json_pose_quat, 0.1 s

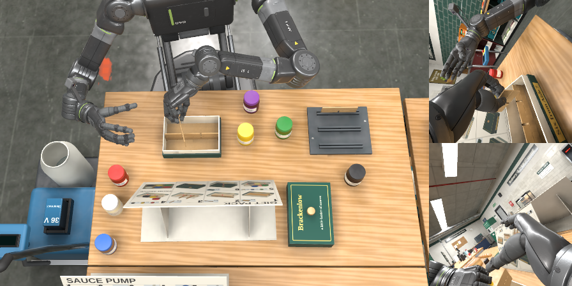R 481 -224 250, 10 99 5, 91 -11 41, 96, tips 15 -12 123, 21 106 124, 4 106 125, -13 107 122, -28 104 102. L 438 -95 119, 48 -5 -87, -4 100 -8, 0, tips 15 -40 124, 23 -53 125, 6 -53 125, -10 -42 56, -22 -41 51. Base. Camera 1119 -21 1530, -38 1 -93, 16 99 -5
{"right": {"position": [0.481, -0.224, 0.250], "rotation": [0.364, -0.403, -0.561, -0.625], "gripper": 0.096, "thumb": [0.015, -0.012, 0.123], "index": [0.021, 0.106, 0.124], "middle": [0.004, 0.106, 0.125], "ring": [-0.013, 0.107, 0.122], "little": [-0.028, 0.104, 0.102]}, "left": {"position": [0.438, -0.095, 0.119], "rotation": [0.248, -0.029, 0.968, -0.034], "gripper": 0.000, "thumb": [0.015, -0.040, 0.124], "index": [0.023, -0.053, 0.125], "middle": [0.006, -0.053, 0.125], "ring": [-0.010, -0.042, 0.056], "little": [-0.022, -0.041, 0.051]}, "base": [0.000, 0.000, 0.000]}

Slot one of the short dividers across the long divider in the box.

{"left": {"position": [0.438, -0.095, 0.113], "rotation": [0.252, -0.025, 0.967, -0.039], "thumb": [0.016, -0.053, 0.119], "index": [0.022, -0.046, 0.123], "middle": [0.006, -0.048, 0.122], "ring": [-0.011, -0.042, 0.056], "little": [-0.021, -0.041, 0.051]}}
